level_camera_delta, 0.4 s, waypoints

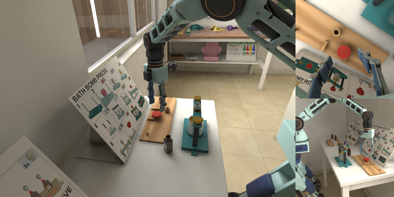R 18 443 709, 1 100 -1, 54 -1 -84, 73. Base. Camera 533, -3 50 86, 100 5 0

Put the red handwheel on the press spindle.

R498553502501500501500 B500500500
